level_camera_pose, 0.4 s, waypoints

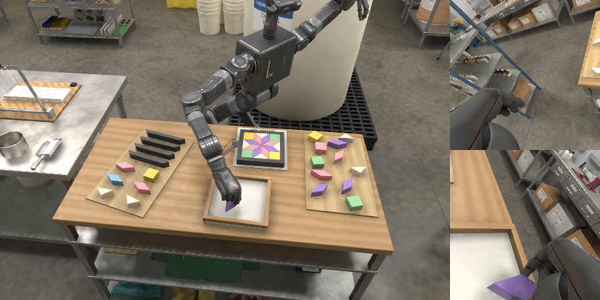R 17 1013 807, 0 100 0, 60 -1 -80, 17, tips 15 24 124, 15 68 125, 6 45 63, -10 43 56, -22 42 51. L 585 649 1614, 0 100 0, -67 0 74, 96, tips 15 12 123, 21 -106 124, 4 -106 125, -13 -107 122, -28 -104 102. Base. Camera 1100, -1 69 73, 100 1 0
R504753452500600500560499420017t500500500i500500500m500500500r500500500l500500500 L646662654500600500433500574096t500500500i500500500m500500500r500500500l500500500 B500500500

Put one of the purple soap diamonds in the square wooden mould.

R505758453500600499560499420002t502513497i502487497 B500500501
